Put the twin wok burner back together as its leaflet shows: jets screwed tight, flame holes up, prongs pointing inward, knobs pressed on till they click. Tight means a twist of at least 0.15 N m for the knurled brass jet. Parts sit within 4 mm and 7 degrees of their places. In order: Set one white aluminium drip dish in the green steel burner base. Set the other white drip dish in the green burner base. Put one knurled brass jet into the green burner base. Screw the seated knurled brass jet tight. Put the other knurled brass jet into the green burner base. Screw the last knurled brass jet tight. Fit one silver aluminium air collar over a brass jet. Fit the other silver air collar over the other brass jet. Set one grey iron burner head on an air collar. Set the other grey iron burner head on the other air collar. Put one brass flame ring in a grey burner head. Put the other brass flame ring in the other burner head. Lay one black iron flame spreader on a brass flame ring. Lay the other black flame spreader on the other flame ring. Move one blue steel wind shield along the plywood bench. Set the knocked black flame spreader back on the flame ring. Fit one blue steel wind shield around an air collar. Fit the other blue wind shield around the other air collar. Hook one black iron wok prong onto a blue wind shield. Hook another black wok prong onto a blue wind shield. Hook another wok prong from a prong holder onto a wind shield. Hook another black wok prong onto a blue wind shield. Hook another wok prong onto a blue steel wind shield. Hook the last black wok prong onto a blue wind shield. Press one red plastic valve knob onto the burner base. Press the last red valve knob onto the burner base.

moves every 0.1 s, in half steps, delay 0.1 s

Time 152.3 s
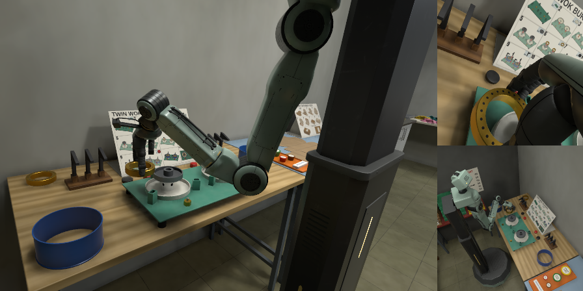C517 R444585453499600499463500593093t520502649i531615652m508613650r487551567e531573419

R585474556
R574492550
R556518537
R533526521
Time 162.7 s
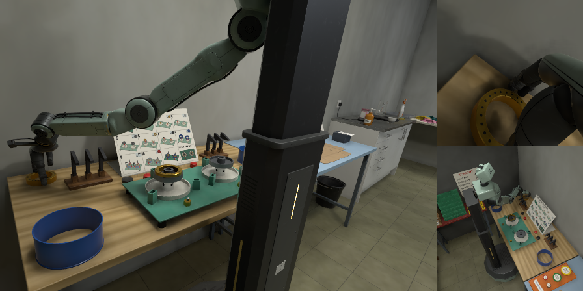C517 R336618476500600500434500575113t520490648i531622650m508623650r487548580e443540454

Rt500505501m500498500
Rt500508501i500497500m500495500
Ri500497500m500495500
R500500500t500505500i500498499m500495500
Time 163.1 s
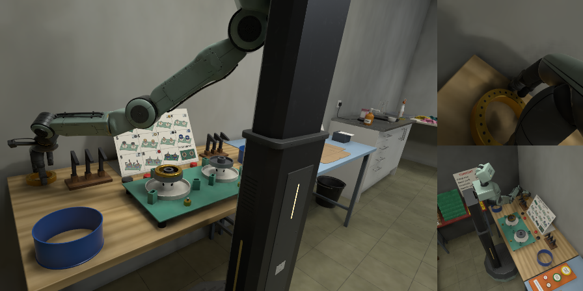C517 R336618476500600500434500575104t520495649i530618651m508619650r487548580e443540454

Rt500504500i500504498m500495500
Rt500504500i501508498m500495500
Rt499500500m500495500
Rm500495500
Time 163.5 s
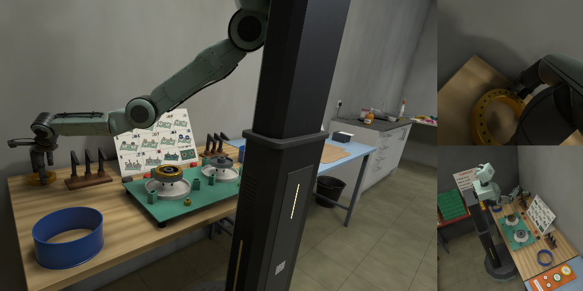C517 R336618476500600500434500575098t520499649i531619651m508614650r487548580e443540454

Rt500505501i500501500m500498500
Rt500514501i499495501m500494500r500500497
Rt501522501i499491503m500491500r500500496
Rt500522500i499492502m500490499
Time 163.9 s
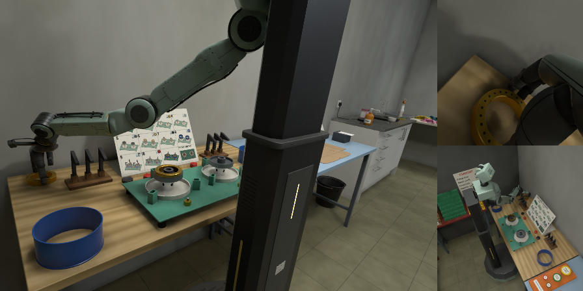C517 R336618476500600500434500575096t520501649i530619651m508613650r487548578e443540454

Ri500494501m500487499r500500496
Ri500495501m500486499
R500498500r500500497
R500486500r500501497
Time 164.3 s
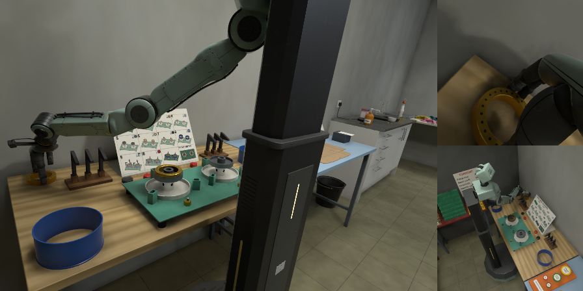C517 R336618476500600500434500575093t520503649i530616652m508614650r487548574e443540454

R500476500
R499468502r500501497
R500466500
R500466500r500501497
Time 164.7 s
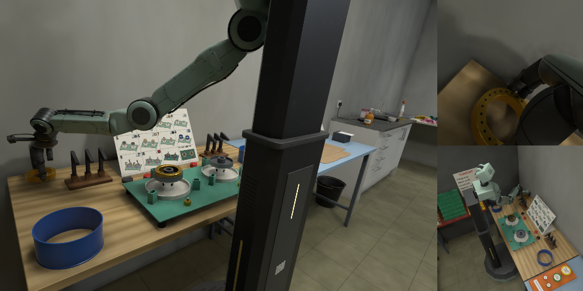C517 R336613477500600500434500575093t520503649i530616652m508614650r487550570e444542454

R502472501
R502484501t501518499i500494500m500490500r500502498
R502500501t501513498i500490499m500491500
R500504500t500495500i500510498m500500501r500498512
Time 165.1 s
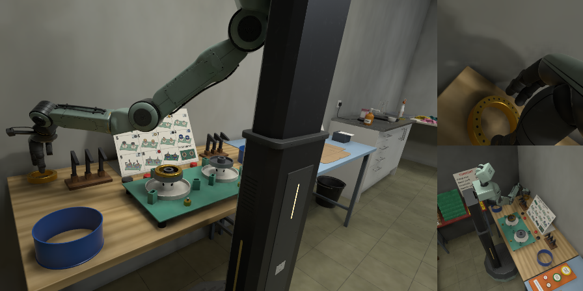C517 R336608477500600500434500575062t520523649i530609653m508600649r487551567e445543454

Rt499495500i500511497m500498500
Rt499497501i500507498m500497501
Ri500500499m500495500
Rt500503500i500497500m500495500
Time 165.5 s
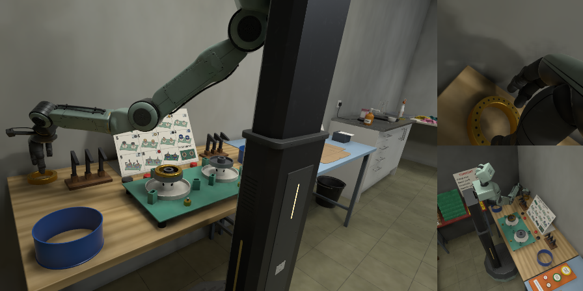C517 R336609476500600500434500575064t520522649i530615650m508595650r487549579e445542454

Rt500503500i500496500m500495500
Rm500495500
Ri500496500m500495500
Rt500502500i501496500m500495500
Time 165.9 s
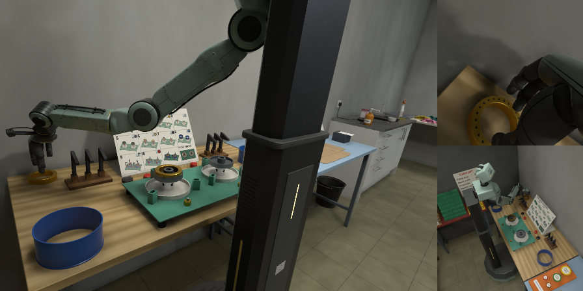C517 R336609476500600500434500575056t520525649i530611650m508589650r487549580e445542454

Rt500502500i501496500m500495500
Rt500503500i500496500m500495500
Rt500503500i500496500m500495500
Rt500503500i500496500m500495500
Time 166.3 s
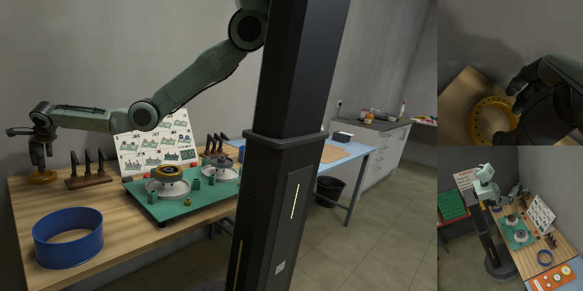C517 R336609476500600500434500575048t520527649i531606650m508583650r487549580e445542454

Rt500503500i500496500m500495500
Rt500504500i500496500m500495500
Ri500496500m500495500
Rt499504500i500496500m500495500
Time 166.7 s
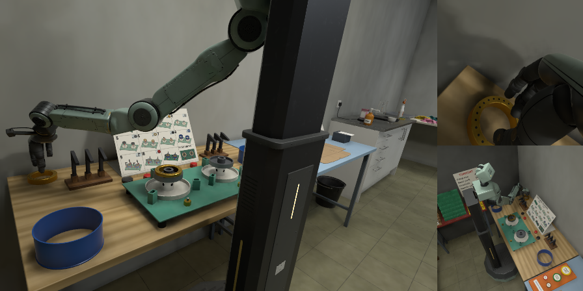C517 R336609476500600500434500575039t520531649i531601650m508577650r487549580e445542454

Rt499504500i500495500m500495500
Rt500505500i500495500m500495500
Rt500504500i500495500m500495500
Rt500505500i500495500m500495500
